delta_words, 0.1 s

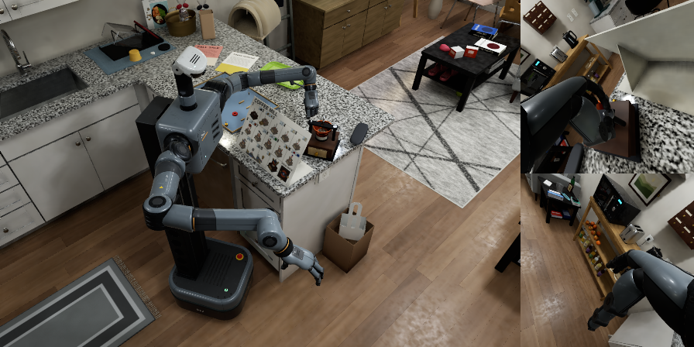R 109 1180 706, 0 100 0, 97 0 -24, 96, tips 16 -13 122, 29 106 123, 6 107 124, -18 107 121. L 220 1304 1688, -1 100 0, -17 0 99, 6, tips 17 -29 108, 25 -58 109, 6 -45 65, -13 -42 58. Base. Camera 1494, -2 71 70, 100 2 0

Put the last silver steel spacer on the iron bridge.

R right 0 tipaway 0t500501500i500501500r500500500 L right 18 down 2 near 12 cw 1 tipright 1 close 6t501496498i500504498m500500500r500501501 B500500500
